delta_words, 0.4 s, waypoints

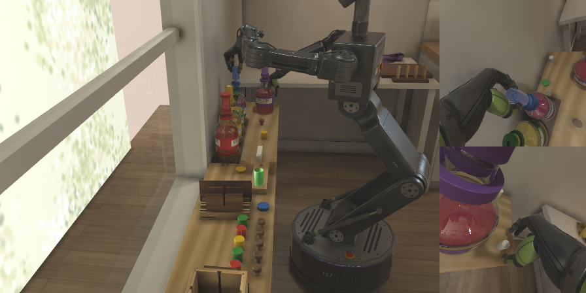R 262 756 2227, 0 100 -2, -83 1 55, 53, tips 15 13 125, 24 81 125, 6 81 125, -10 40 66, -22 39 60. L 58 536 1957, -1 100 0, 66 1 -75, 28, tips 16 -23 125, 24 -67 125, 6 -66 126, -10 -43 56, -22 -41 51. Base. Camera 825, -2 44 90, 100 4 0

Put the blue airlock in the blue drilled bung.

R up 1 near 1 tipaway 0 open 1t500499500i500500500m500500500r500500499l500500500 L down 14 tipaway 0 close 16t503467488i498517495m499515494r500500500l501501501 B499500500
